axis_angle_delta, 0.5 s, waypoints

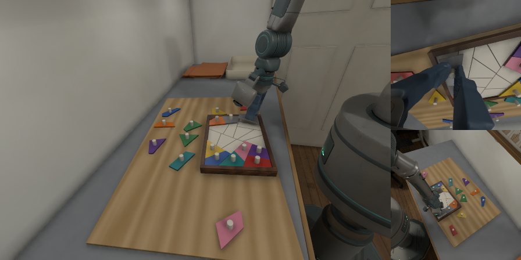R 421 39 59, 14 8 -99, 1 100 8, 12. Base. Camera 222 606 428, 52 -62 -59, -80 -59 -8

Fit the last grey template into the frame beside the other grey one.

position: 0.0 -0.1 -0.2; rotation: -0.34 0.94 0.01 8.0; gripper: 0.8
base: 0.0 0.0 0.0
